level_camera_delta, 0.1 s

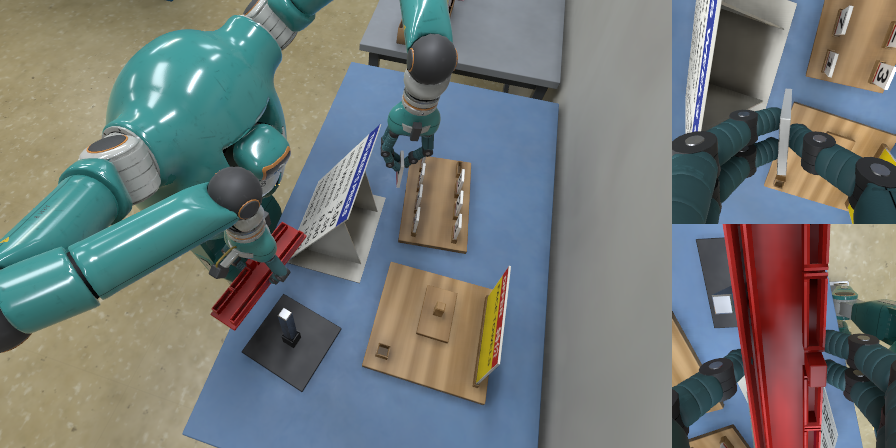R -137 708 348, -1 100 1, -85 -1 52, 44, tips 0 -30 145, 12 31 146, -12 31 146. L 128 658 559, -7 100 1, 100 7 -5, 0, tips 0 9 145, 12 -7 147, -12 -8 146. Base. Camera 959, 0 85 53, 100 0 0

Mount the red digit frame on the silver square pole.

R499515500500501500485t500532487i500474492m500474492 L500500500t500470481i500526485m500523487 B500500500
